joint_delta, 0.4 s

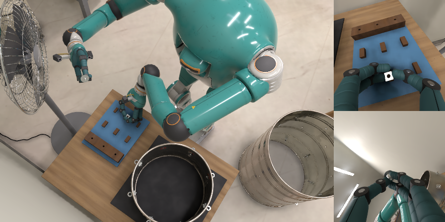R joints 33 42 3 113 141 -42 90, 493 -148 348, 31 86 41, 41 26 -87, 0, tips 0 -4 145, 12 8 147, -12 3 145. L joints 104 14 -102 105 -141 94 29, 436 -61 11, 67 8 -74, -5 -99 -16, 6, tips 0 13 129, 12 -6 130, -12 -14 131. Torso joints 421. Base. Camera 644 344 1253, -27 -24 -93, -74 68 4

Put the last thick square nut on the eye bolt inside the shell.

Rt500510495i500488495m500495498 L525521533534531519495497t500498499i500500500m500502499 B500500500
